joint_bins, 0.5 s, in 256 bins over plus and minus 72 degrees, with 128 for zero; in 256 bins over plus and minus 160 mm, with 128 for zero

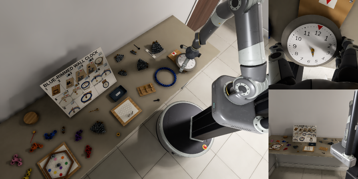R joints 48 43 -13 125 25 16 21, 262 -370 29, -3 -3 -100, -36 -93 4, 152, tips 0 -108 166, 30 95 175, 0 100 172, -30 95 176. Torso joints 833. Base. Camera 601 480 1049, 3 -43 -90, -97 -21 8

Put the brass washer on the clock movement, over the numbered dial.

128 122 126 129 124 136 125 255 128 118 119 128 146 116 128 142 119 128 147 115 128 128 128 128
